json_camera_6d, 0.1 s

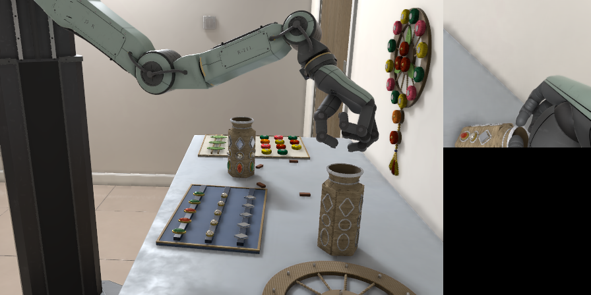R 240 6 826, -22 97 -9, 94 18 -29, 7, tips 22 38 129, 24 75 131, 8 52 89, -13 48 80. Camera 431, 1 -96 -29
{"arm": {"position": [0.240, 0.006, 0.826], "rotation": [0.263, 0.149, 0.953, 0.940, 0.182, -0.288], "gripper": 0.007, "thumb": [0.022, 0.038, 0.129], "index": [0.024, 0.075, 0.131], "middle": [0.008, 0.052, 0.089], "ring": [-0.013, 0.048, 0.080]}}

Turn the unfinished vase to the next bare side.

{"arm": {"position": [0.240, 0.007, 0.813], "rotation": [0.355, 0.022, 0.935, 0.921, 0.162, -0.353], "gripper": 0.007, "thumb": [0.022, 0.038, 0.129], "index": [0.024, 0.075, 0.131], "middle": [0.008, 0.052, 0.089], "ring": [-0.013, 0.048, 0.080]}}
